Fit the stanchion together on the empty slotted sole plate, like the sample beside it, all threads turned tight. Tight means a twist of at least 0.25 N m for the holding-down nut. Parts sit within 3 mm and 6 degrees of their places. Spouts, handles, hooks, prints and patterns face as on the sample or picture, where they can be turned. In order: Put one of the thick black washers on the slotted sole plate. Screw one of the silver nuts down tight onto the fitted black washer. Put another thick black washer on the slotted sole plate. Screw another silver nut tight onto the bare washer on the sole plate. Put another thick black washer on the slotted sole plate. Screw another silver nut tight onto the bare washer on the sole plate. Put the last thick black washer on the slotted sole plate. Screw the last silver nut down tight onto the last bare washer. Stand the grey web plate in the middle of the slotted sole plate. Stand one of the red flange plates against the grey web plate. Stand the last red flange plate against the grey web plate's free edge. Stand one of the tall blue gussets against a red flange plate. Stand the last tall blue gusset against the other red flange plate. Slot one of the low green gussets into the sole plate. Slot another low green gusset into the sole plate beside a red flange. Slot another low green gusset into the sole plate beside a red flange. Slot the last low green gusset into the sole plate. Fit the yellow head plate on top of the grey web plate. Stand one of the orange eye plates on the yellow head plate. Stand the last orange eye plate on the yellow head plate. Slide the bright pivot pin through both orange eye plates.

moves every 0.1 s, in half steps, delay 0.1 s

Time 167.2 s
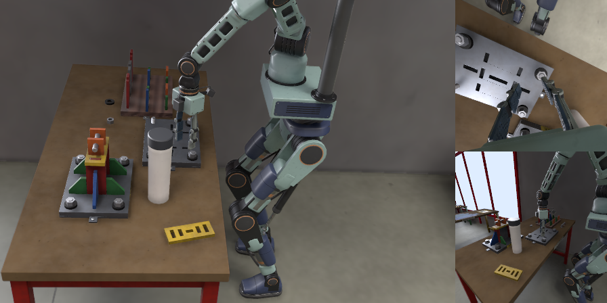C534 R487751635500600500568499426054e544612628

R412504563500516500500
R414504564502512501500
R415504567501510503500
R418504569499508502500
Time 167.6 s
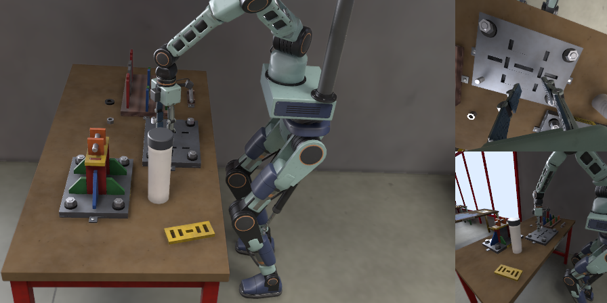C534 R468751648501600500559500419054e529619630

R419504571500508500500
R421504571502508501500
R423504572501506503500e445536531
R425504576501506503500
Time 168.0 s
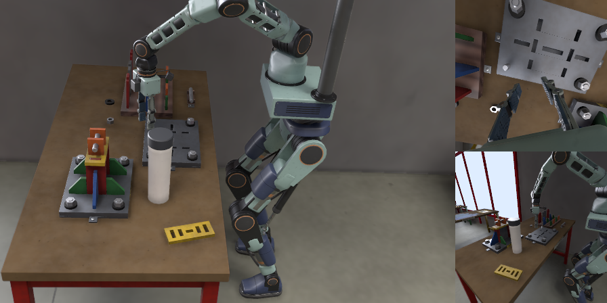C534 R450752664501600500554499416054e515626637

R427504577
R429504581499504502500
R432504580499504502500
R433504583
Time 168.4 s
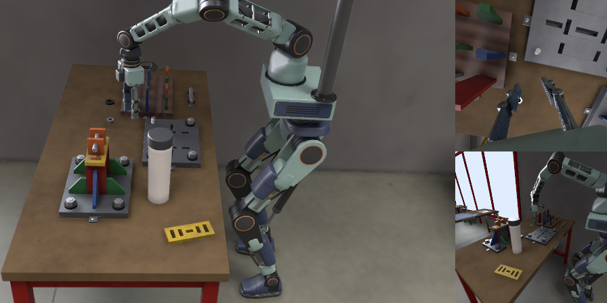C534 R434753681501600500551499414054e502634647

R436506582501502503500
R438506586501506503500
R440504587502508501500
R440506590502508501500
